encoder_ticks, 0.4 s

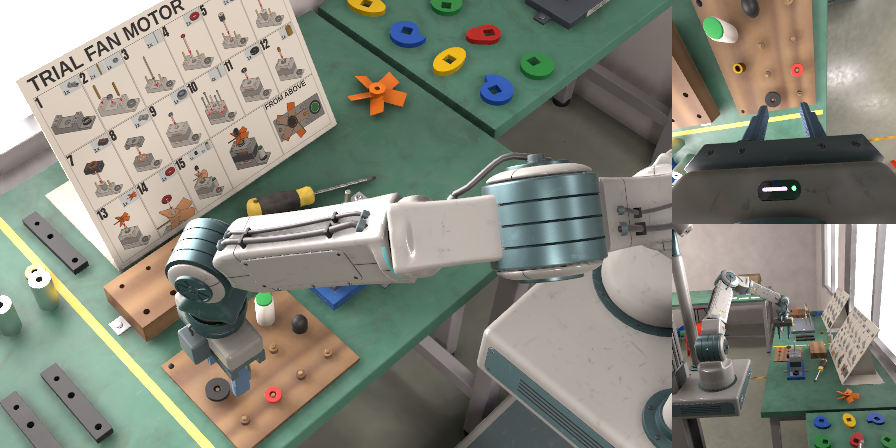R joints -92 51 -50 90 43 60 125, 343 488 90, -1 -1 -100, -100 10 0, 45. Torso joints 495. Base. Camera -168 802 1117, 45 -43 -78, -69 -72 0
1005,2629,1477,3073,2543,2736,3467,45,495,0,0,2048

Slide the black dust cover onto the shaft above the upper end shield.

1059,2676,1523,3050,2567,2693,3389,45,495,0,0,2048
